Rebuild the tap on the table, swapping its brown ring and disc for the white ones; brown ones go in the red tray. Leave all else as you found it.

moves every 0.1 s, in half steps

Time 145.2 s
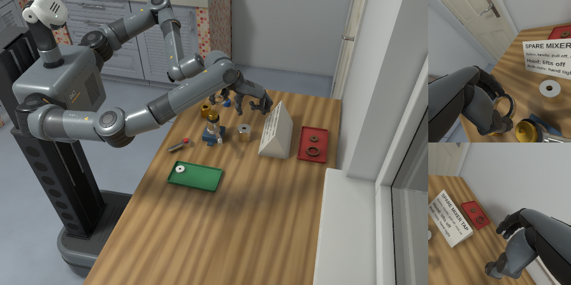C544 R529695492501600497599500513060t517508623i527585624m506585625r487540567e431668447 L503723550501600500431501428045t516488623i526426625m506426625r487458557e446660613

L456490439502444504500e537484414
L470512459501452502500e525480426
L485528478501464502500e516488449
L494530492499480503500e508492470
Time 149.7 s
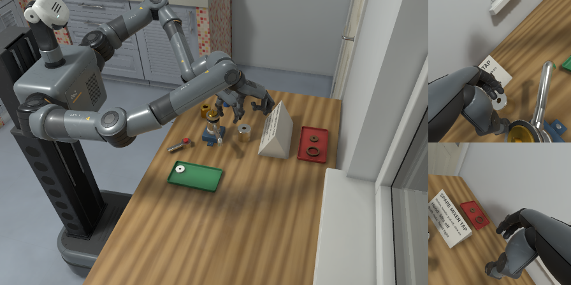C544 R530695491501600497599500513060t517508623i527585624m506585625r487540567e431668447 L511736533500600501411500545047t513486623i526421625m506422625r487458557e443657617

L440498475t506511501i501493500r500501505
R497496508 L440502517t503514501i500496500r500501505
R500500509 L457502549t500514500r500501505
R502500508 L488502565t496511499r500501504
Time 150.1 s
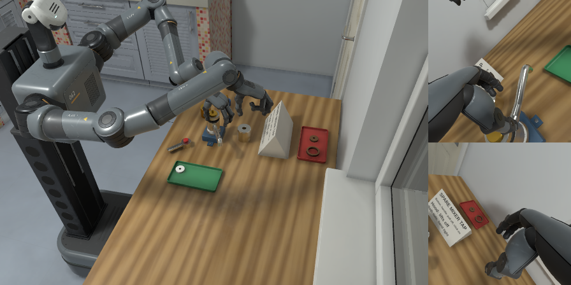C544 R529694490501600497599500512060t517508623i527585624m506585625r487540567e431668447 L499736532501600500411500545065t523496624i527415625m506415625r487460563e439658621

L521502563t494505499r500500503
L548502537t493499499e495494503
R501502497 L561500507t495495500
R502502495 L555498470t497492500
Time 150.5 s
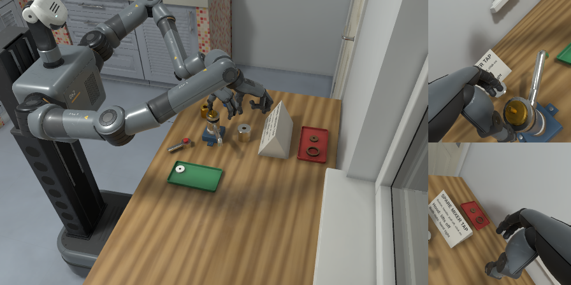C544 R529694492501600496599499513060t517508623i527585624m506585625r487540567e431668447 L506736542500600500410500545072t514503623i527415625m506415625r487460566e437657624

R501502493 L533498443t501491501
R498500492 L497498433498500501500t506491501
L463498440t511494501
L438500467
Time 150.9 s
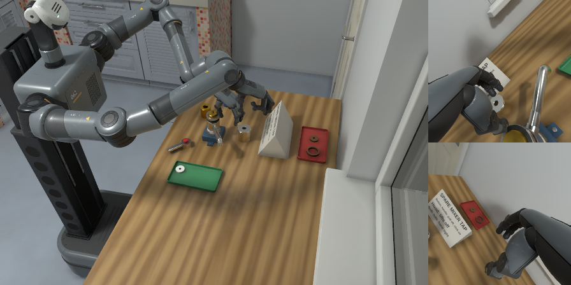C544 R530695491501600497599500512060t517508623i527585624m506585625r487540567e431668447 L509736531500600500411500546051t512483623i527415625m506415625r487460566e443658617

L435502506t509511501e481496524
R497498508 L456502547t504513501e466494540
L485502567t500513500
R504500509 L521504563t496509500
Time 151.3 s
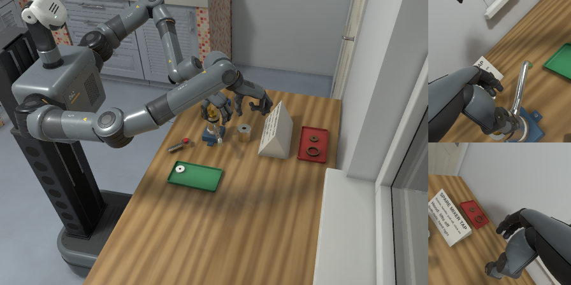C544 R529694490501600497599499512060t517508623i527585624m506585625r487540567e430668447 L499736533500600500411500546062t526493624i527415625m506415625r487460566e437657623

L548502546500498500500t492502500
L562500511t494496500
R502504495 L561500474t494491500
L534500445t499489500
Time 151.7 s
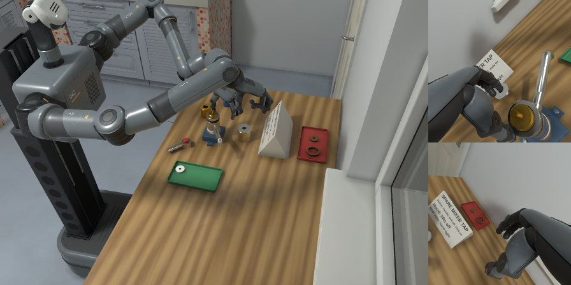C544 R529694493501600496599499513060t517508623i527585624m506585625r487540567e431668448 L509736541500600500411500545071t512502623i527415625m506415625r487460566e438658622

R499502489 L501498427t504490501e534498455
L465498439t509492501
R495496494 L438500461
L435502506t509509501
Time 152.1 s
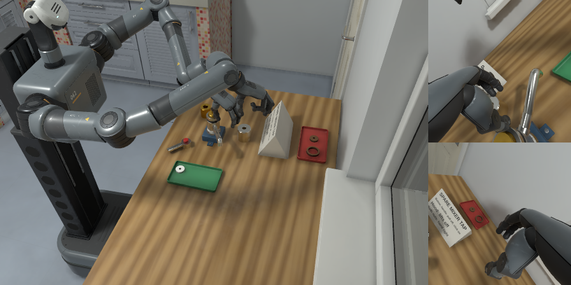C544 R530695490501600497599500512060t517508623i527585624m506585625r487540567e431668447 L505736528500600500411500546050t516482623i527415625m506415625r487460566e443658617

R497496508 L452502544t505513501
L486504566t501513500
R503500512 L519504569t496511500
L549504548t491504500
